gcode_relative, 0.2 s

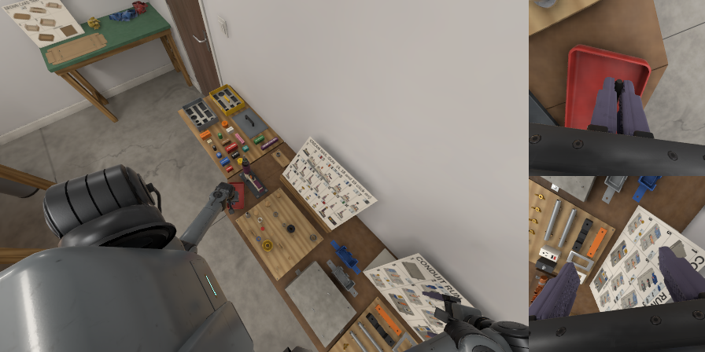R 511 -392 389, 0 0 -100, 74 67 0, 94. L 207 383 44, 0 0 -100, -85 53 0, 9. Base. Camera 195 48 1054, 24 33 -91, 81 -59 0

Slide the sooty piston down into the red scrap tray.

T2 G91 G1 X-2.2 Y-3.9 Z-18.8 A0.0 B0.0 C0.0 S8.9
